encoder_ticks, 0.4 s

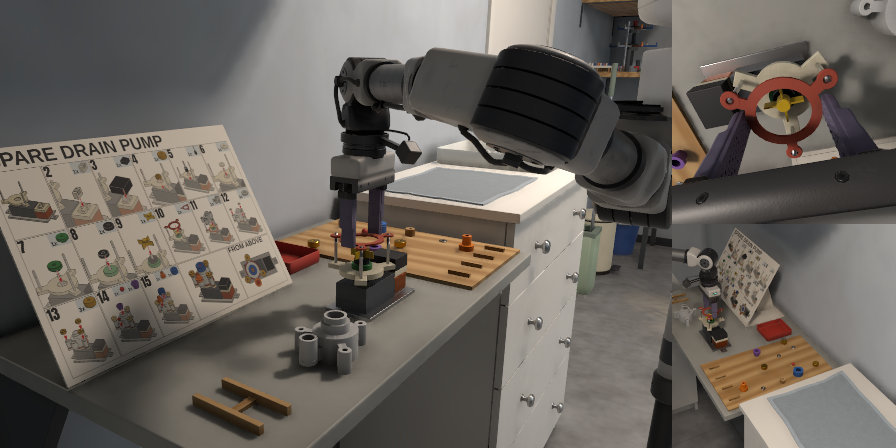R joints -69 108 77 125 69 90 -41, 615 17 120, 1 1 -100, 30 95 1, 67. Torso joints 614. Base. Camera 419 858 363, 26 -93 -26, -96 -27 1
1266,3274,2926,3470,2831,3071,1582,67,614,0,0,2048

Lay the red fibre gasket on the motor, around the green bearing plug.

1267,3262,2952,3483,2856,3054,1576,58,614,0,0,2048
